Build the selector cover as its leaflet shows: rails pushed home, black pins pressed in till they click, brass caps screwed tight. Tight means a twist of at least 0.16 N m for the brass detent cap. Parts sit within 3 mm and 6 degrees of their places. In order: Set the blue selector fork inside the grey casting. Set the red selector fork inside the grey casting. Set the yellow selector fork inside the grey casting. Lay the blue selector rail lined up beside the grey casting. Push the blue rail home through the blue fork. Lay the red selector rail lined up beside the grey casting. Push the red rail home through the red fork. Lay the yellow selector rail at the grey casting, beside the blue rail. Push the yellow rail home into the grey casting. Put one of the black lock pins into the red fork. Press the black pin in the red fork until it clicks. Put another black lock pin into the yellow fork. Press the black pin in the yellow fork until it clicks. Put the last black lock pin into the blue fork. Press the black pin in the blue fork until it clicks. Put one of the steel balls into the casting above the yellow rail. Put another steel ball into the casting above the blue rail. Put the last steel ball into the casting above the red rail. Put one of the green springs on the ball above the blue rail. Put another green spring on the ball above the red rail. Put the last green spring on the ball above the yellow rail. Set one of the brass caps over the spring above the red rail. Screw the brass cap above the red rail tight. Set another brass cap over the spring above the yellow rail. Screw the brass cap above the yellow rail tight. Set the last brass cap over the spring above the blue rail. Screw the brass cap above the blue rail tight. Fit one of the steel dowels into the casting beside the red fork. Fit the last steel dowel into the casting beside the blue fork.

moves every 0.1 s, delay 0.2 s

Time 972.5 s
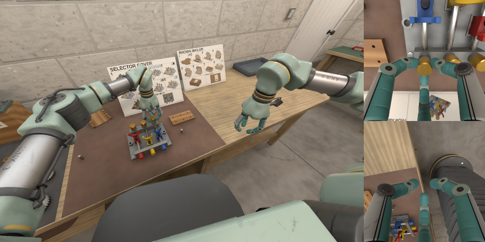C547 R565599333500600500473500404024t500480647i517510647m483510647e626545298 L460620369500600500442500418022t500520646i517490646m484491646e420558310 E488546

L499501499
L499501499
hold
hold
L500500499500523500500t500475486i471518479m529516479
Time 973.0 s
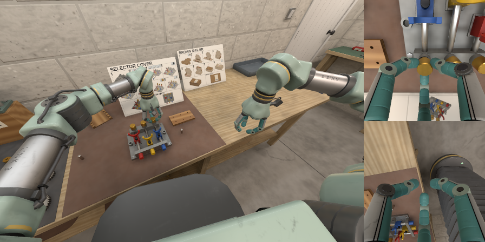C547 R565599333500600500473500404024t500480647i517510647m483510647e626545298 L460622369500600500442500418022t500520646i517491646m484491646e420559310 E488546

L500500499500547500500i470518478
L500499499500567500500m530516478
L500499499500574500500
L500499499500576499500
L499499499500576499500
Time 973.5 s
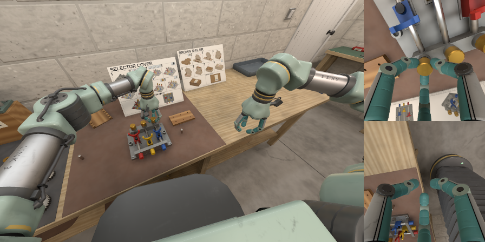C547 R565599333500600500473500404024t500480647i517510647m483510647e626545298 L461622369500600500411500455022t500520646i517491646m484491646e421558311 E488546

L499499499500576499500
L499499499501576499500
L499499499501577500500
L499499499501577500500
L499499499500576500500
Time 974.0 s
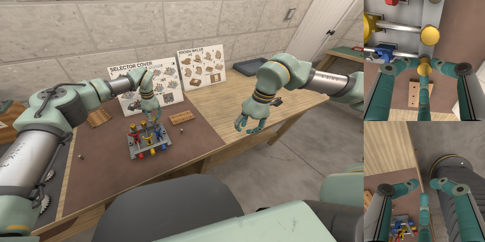C547 R565599333500600500473500404024t500480647i517510647m483510647e626545298 L461622369500600499416500555022t500520646i517491646m485491646e421554311 E488546

L499499500500576499500
L499499500500576499500
L499499500500577499500
L499499500501577499500
L500499500500576499500
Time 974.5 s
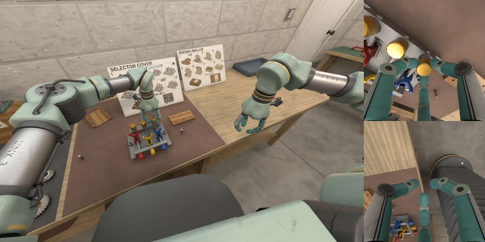C547 R565599333500600500473500404024t500480647i517510647m483510647e626545298 L460622368500600499496501600022t500519646i517490646m485490646e421551311 E488546

L500499500501576499500
L500499500500576500500
L500499500501577500500
L500499500500577500500
L500499500500576499500
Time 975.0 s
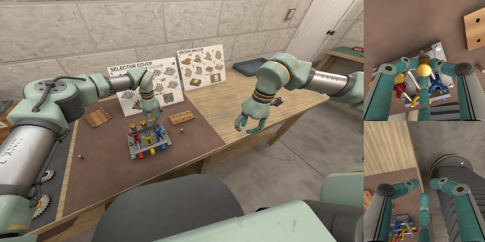C547 R565599333500600500473500404024t500480647i517510647m483510647e626545298 L460622368500600499590501543022t500519646i516489646m484490646e422549311 E488546

L500499500500576499500
L500499500500576499500
L500499500500577499500t500482491i477516485m525513485
L500499499500577499500t500493497i492506496m509505496
L500499499500573499500t500501500i501500500m500499500
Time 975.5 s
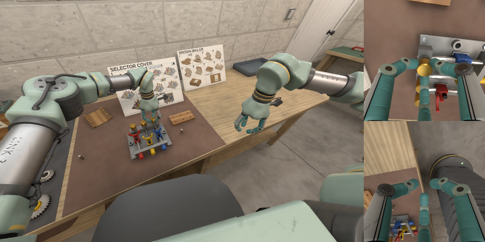C547 R565599333500600500473500404024t500480647i517510647m483510647e626545298 L460622369500600500582500443022t500519646i516490646m483491646e423547311 E488546

L500500499500553500500t500501500i502499500m499498500
Lt500502500i503498500m499498500
L499499499500511500500t500503499i504498500m498498499
Lm498498499
hold
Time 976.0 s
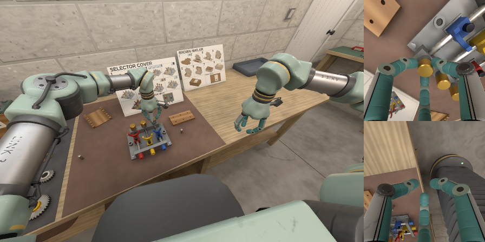C547 R565599333500600500473500404024t500480647i517510647m483510647e626545298 L461622369500600500519500402028t500523646i517488646m480489647e423546311 E488546

Li502499500m498499500
L499499498500487500500t500501501
L499499498500464500500i502500500
L499499498501442500500t500501501
L499499498501429500500e499509501
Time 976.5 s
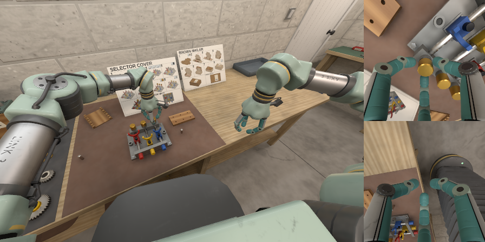C547 R565599333500600500473500404024t500480647i517510647m483510647e626545298 L460622369500600500523500403035t500526646i521486646m478487646e423546311 E488546

L499499498501425500500
L500498498500423500500
L499498498500423500500
L500498498500423500500
L500499498500423500500
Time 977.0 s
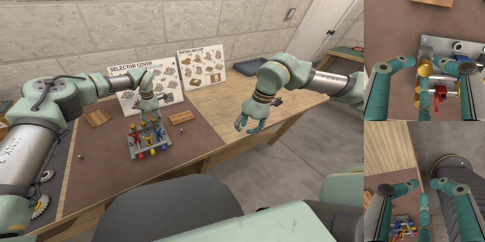C547 R565599333500600500473500404024t500480647i517510647m483510647e626545298 L460622369500600500593500464036t500526647i522487646m478487646e422548310 E488546

L499499498500422500500
L499499498500422500500
L499498498500422500500
L499498498500423500500
L499498498500423500500
